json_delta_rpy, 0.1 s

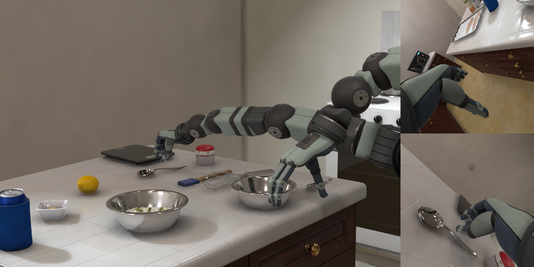R 483 -843 57, 24 -39 -89, 28 -85 45, 5, tips 12 24 105, 18 49 105, 4 34 92, -10 53 102. L 460 62 179, 0 0 -100, -100 0 0, 81, tips 13 10 103, 18 -89 104, 3 -89 105, -11 -90 102. Camera 978 1110 531, -30 -93 -20, -95 31 -2

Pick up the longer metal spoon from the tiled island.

{"right": {"grip": 0.08}}
